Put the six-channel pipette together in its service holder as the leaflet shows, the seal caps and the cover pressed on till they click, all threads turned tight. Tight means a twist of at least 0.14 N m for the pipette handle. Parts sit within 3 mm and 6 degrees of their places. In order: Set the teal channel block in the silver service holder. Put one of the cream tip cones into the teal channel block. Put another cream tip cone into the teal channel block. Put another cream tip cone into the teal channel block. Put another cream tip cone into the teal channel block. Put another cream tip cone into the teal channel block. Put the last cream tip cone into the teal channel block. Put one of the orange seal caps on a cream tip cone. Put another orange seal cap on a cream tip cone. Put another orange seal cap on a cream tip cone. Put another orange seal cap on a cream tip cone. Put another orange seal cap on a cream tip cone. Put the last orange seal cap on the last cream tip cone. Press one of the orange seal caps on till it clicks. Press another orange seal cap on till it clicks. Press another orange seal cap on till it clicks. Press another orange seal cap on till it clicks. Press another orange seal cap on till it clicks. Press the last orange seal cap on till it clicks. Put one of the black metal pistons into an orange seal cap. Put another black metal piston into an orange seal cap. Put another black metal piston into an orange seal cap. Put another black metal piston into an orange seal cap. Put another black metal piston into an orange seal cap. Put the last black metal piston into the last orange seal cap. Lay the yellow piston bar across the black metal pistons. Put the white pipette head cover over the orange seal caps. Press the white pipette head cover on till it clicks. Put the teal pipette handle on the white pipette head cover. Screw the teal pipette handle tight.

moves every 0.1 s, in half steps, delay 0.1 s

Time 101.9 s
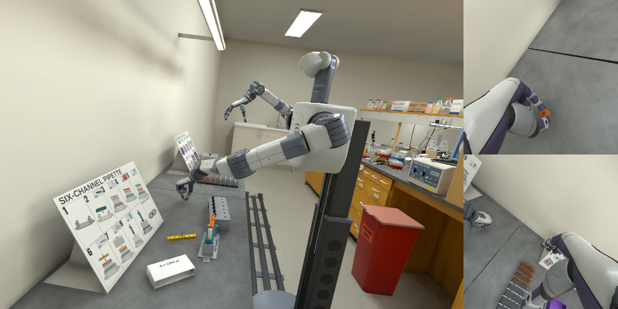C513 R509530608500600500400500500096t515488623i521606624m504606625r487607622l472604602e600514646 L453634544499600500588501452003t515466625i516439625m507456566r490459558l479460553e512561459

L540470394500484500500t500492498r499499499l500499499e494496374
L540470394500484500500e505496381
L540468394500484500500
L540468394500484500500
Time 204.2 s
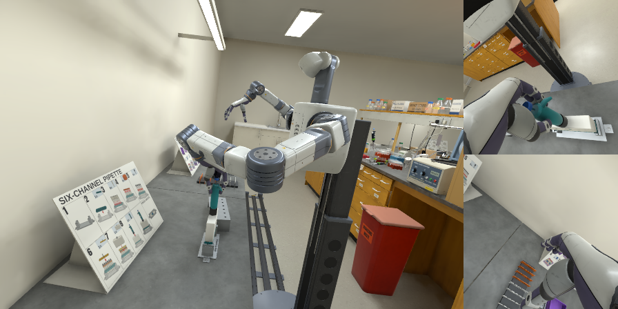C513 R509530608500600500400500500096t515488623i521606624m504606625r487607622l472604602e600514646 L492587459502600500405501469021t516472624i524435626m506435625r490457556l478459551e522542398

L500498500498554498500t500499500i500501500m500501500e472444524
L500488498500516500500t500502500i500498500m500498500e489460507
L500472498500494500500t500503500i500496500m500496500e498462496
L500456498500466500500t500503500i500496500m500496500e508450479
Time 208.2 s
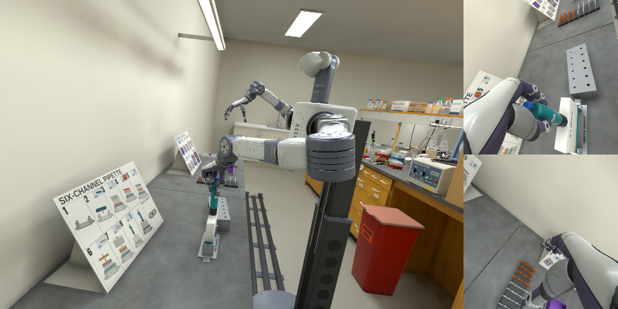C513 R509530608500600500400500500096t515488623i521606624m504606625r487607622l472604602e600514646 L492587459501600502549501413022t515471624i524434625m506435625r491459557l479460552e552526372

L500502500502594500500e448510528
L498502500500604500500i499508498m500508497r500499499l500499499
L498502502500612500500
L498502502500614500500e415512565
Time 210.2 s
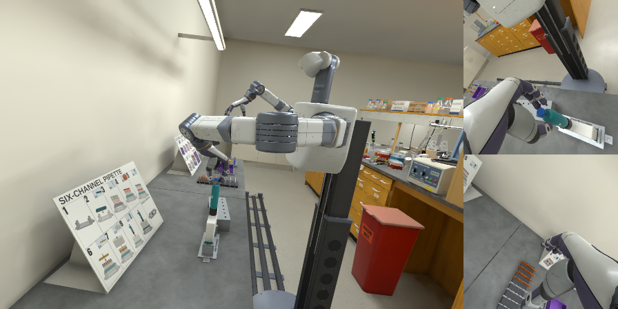C513 R509530608500600500400500500096t515488623i521606624m504606625r487607622l472604602e599514646 L492577459502600500431501428032t515476624i524430625m506430625r490459561l478460554e528519388

L502500500500388502500i499499500r500500502l501500504e587492439
L502500500500392502500r500500502l500500502
L502500500502400502500r500500502
L502500502502408500500
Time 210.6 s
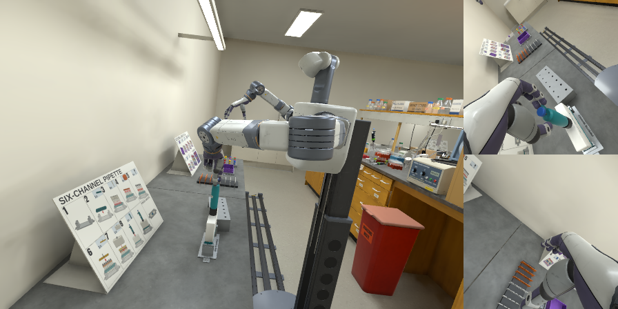C513 R509530608500600500400500500096t515488623i521606624m504606625r487607622l472604602e599514646 L492577459502600501500501400032t515476624i523429625m506429625r490459564l479461559e544518376

L502500502500416500500r500501501
L502500502500420500500r500501501e527488488
Re502498500 L502500502500422500500
Re502494500 L500500502500420500500e502522498
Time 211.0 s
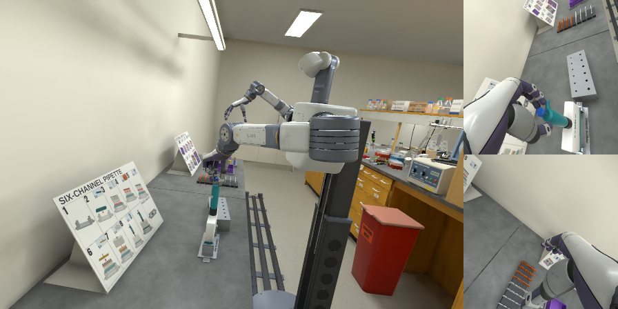C513 R509530608500600500400500500096t515488623i521606624m504606625r487607622l472604602e599514646 L493577459501600502557501418033t515477624i523429625m506429625r490460566l479461559e553516372

Re502494500 L500500502500418500500e486546505
L498512498500408502500e465554519
L496520500500400502500t500498500i500501500m500502500
L496536502500424502500t500495500i500504500m500505500
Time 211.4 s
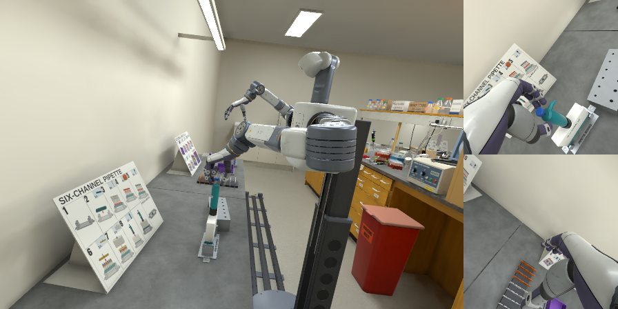C513 R509530608500600500400500500096t515488623i521606624m504606625r487607622l472604602e599514646 L493578459500600502593501462033t515477624i523429625m506429625r490460566l479461559e550522373

L498550502500462502500
L500548498t499496500i500504500m500505500
L502528498t500501500i500504500m500501500
Li500504500
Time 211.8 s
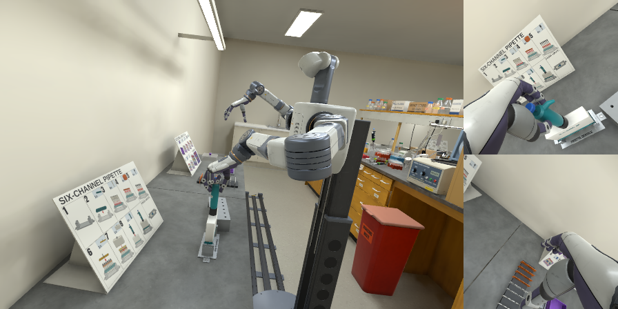C513 R509530608500600500400500500096t515488623i521606624m504606625r487607622l472604602e599514646 L493586459498600502600502496025t515473625i523433625m506433625r490460566l479461559e543529377

Lt500494499i500501500m500502499
L498502500t501487497i500503499m500505498r500500498l500499498
Lr500500497l501500497
Lt501488497i499505498m500506498r500500497l501499497
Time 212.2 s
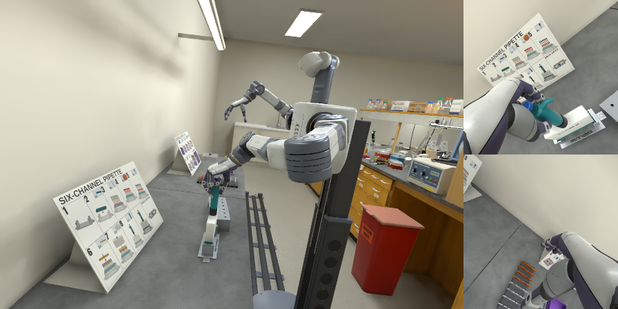C513 R509530608500600500400500500096t515488623i521606624m504606625r487607622l472604602e599514646 L493587459498600502600502496023t515472624i524434625m506434625r490460565l479461559e543530377

L500500500500512500500r500500497l501499498
L500502500500552498500t501488497r500500497l500500498
L500502500500586498500r500500497l500500498e552462470
L500502498500594500500t501486496i499506499m499506498r500500497l500500498e544448472
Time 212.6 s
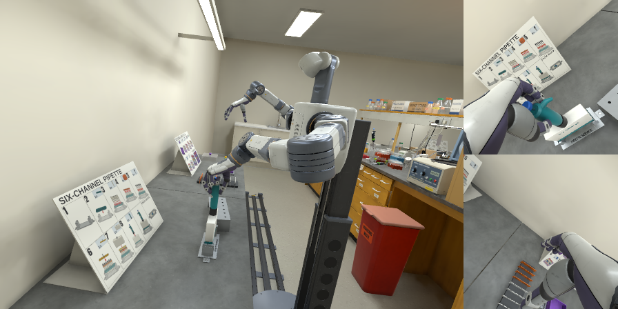C513 R509530608500600500400500500096t515488623i521606624m504606625r487607622l472604602e599514646 L493587459499600501598501482022t515472624i523434625m507435625r490460561l479460555e546528375

L500500498502586500500t501485496m499507498r500499497l500499498e521448486
Re500502500 L498502500502578500500t501484495i499507498m500508497l500499498e506456496
L498502500502574500500i499508498l500499498
L498500498500570500500t500484495r499499499
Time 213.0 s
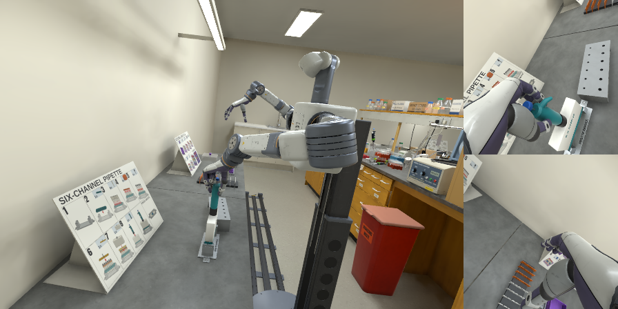C513 R509530608500600500400500500096t515488623i521606624m504606625r487607622l472604602e600514646 L493587459500600502570501429022t516471624i523434625m506435625r491459558l479459553e551519372

L500500498500572500500r499499499l500499499
L498502500500576500500
L500500502500584500500r500499499
L500500502500592500500e444510531
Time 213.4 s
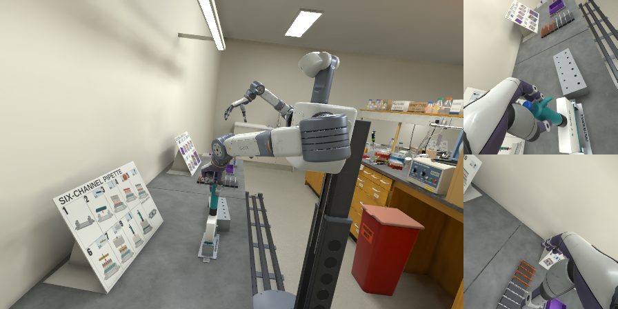C513 R509530608500600500400500500096t515488623i521606624m504606625r487607622l472604602e599514646 L492587459501600501521501402022t516471624i523434625m506435625r490458557l478458551e545519375

L498500502502602500500
L498500502502612500500e418506559
L498500502500616500500
L500500502500618500500
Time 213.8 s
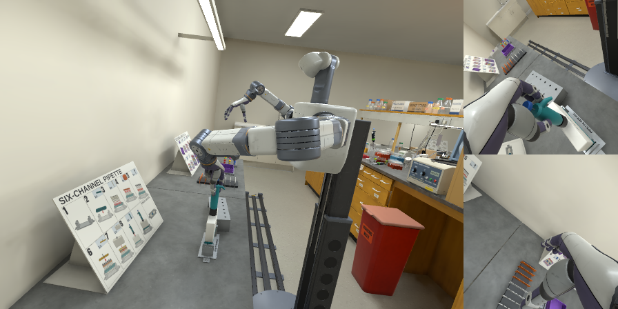C513 R509530608500600500400500500096t515488623i521606624m504606625r487607622l472604602e599514646 L492587459502600501460502408022t516471624i523434625m506435625r490458556l478458551e534520382

L500500502500616500500t499485496r500499499e424498578
L500500500498616500500
L500500500498616502500
L500500502498604502500t499490498i500505499m500505499e455490564
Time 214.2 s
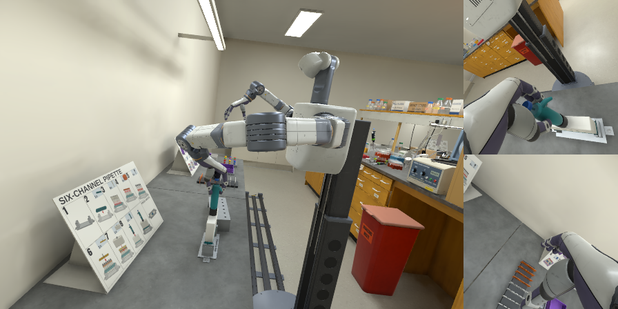C513 R509530608500600500400500500096t515488623i521606624m504606625r487607622l472604602e599515646 L492587459503600500403502475022t516471624i523434625m506435625r490457556l478458551e517520401

L500498500498562500500t500497500i500501500m500501500
L500492500t500501500i500498500m500499500
L500476498500496500500t500503500i499496500m500497500
L500458498500474502500t500503499m500497499
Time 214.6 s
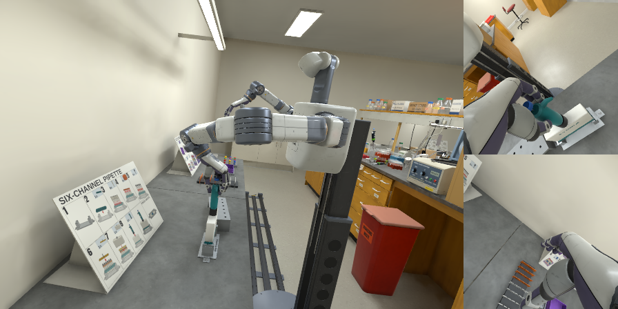C513 R509530608500600500400500500096t515488623i521606624m504606625r487607622l472604602e599514646 L492586459502600498401502512025t516473625i524432625m506433625r490457556l478458551e514518405

L500450498500432502500i500498500
L500458498500396500500t500502500m500498500r500502502l500501501e549484434
Re500500500 L500476496500384498500r500502506l501502505e560488425
L500490496500384500500t499501500r500502506l500501503e566500424
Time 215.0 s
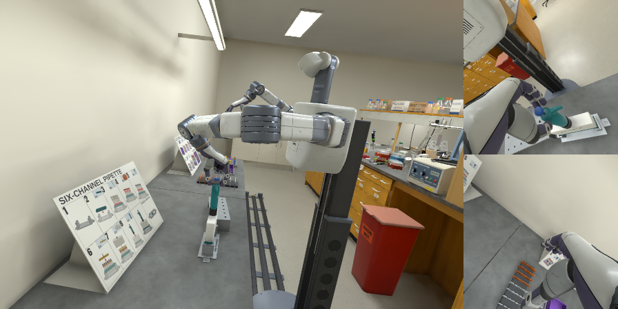C513 R509530608500600500400500500096t515488623i521606624m504606625r487607622l472604602e599515646 L492577459502600499407502462031t516476624i523430625m506430625r490459557l478459552e522515394

L502500498500388500500m500499500r500501503l500501505e576502424
L502502498502388500500r500500502l500501504
L502502500502388500500r500500502
L500500500500390502500r500500502l501501502e586490441
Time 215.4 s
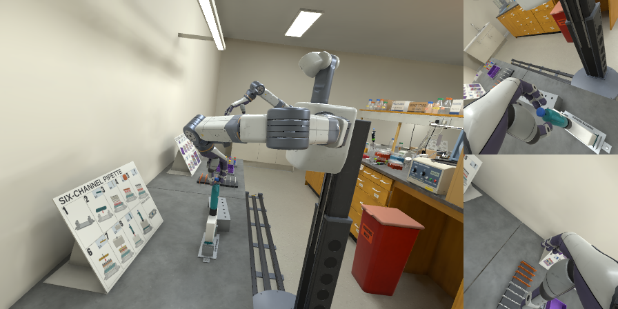C513 R509530608500600500400500500096t515488623i521606624m504606625r487607622l472604602e600514646 L492577459503600500452502412032t515477624i523430625m506429625r490460562l478460557e533516383

L502500500500400502500r500500502
L502500500500408502500r500500502e558478469
L502500502502416500500r500500502
L502500502502424500500
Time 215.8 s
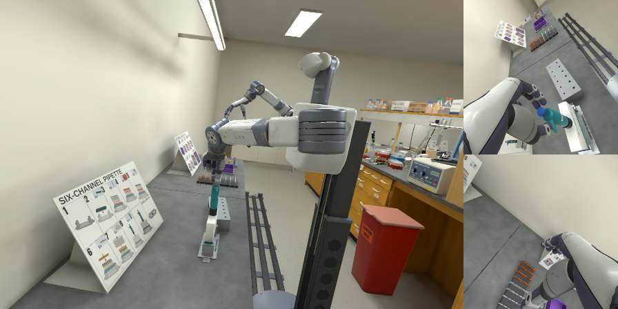C513 R509529608500600500400500500096t515488623i521606624m504606625r487607622l472604602e599514646 L492577458501600501522501402032t515477624i523430625m506429625r490460565l479461559e548513374

L502502502500428500500
L500500500500426500500e513506493
L500500502500424500500e500528500
L500500500500420500500e490542501
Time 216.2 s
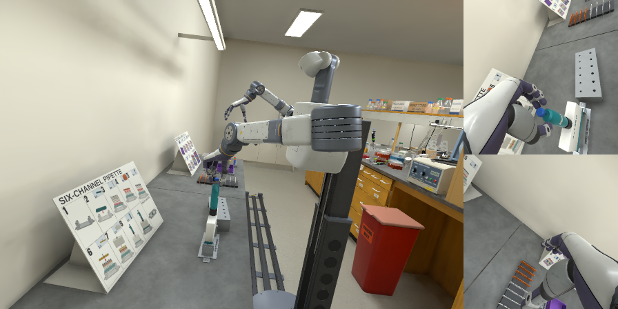C513 R509530608500600500400500500096t515488623i521606624m504606625r487607622l472604602e600513646 L493577459500600502567501426032t515477624i523430625m506429625r490460566l479461559e552512372

Re500502502 L498508500500412502500e467554515
L498518500500402502500i500501500e440548533
L498536502500420502500t500496500i500505500m500504500
L498550502500458502500
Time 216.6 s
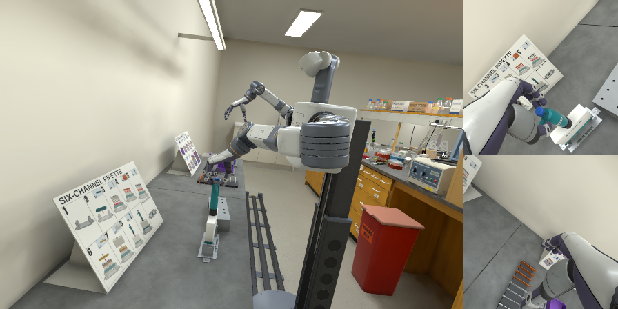C513 R509529608500600500400500500096t515488623i521606624m504606625r487607622l472604602e599514646 L493579459499600502597501478032t515477624i523430625m506429625r490460566l479461559e547521374

L498548500i500505500m500504500
L500530498t500497500i500505500m500504500
Lt500501500i501500500m500504500
Lm500504500
